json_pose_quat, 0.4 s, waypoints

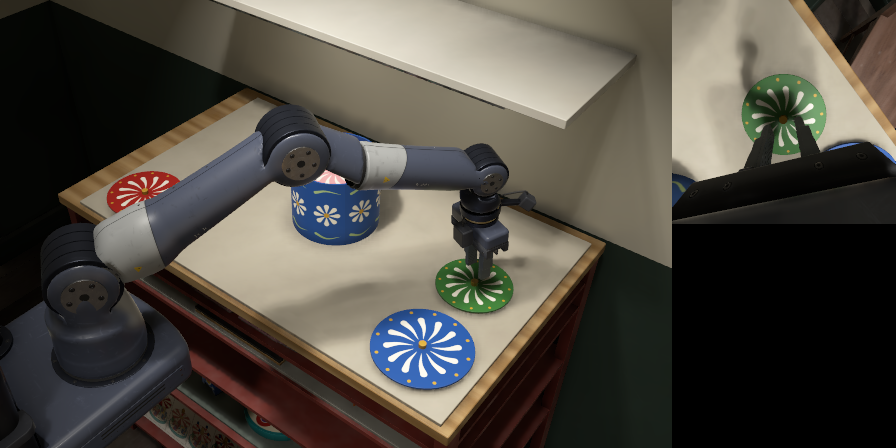R 619 -373 69, 10 -4 -99, -43 -90 0, 32. Base. Camera -368 -825 1038, 60 48 -64, 62 -78 0
{"arm": {"position": [0.619, -0.373, 0.069], "rotation": [0.009, 0.975, -0.218, 0.051], "gripper": 0.032}, "base": [0.000, 0.000, 0.000]}

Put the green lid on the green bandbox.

{"arm": {"position": [0.619, -0.371, 0.067]}}
